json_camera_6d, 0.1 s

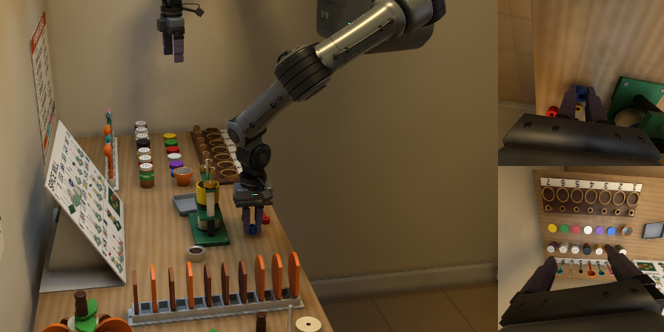R -240 -353 2123, -1 92 40, 41 37 -83, 94. L 8 160 1748, -1 92 40, -98 6 -18, 21. Base. Camera 868, 1 -92 -40
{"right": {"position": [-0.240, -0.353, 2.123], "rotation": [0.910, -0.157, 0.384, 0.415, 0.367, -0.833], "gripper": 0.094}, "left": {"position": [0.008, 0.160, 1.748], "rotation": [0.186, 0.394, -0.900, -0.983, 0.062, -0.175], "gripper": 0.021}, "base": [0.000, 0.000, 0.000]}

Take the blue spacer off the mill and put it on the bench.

{"right": {"position": [-0.240, -0.353, 2.123], "rotation": [0.910, -0.157, 0.384, 0.415, 0.366, -0.833], "gripper": 0.094}, "left": {"position": [0.008, 0.168, 1.752], "rotation": [0.186, 0.394, -0.900, -0.982, 0.060, -0.177], "gripper": 0.036}, "base": [0.000, 0.000, 0.000]}
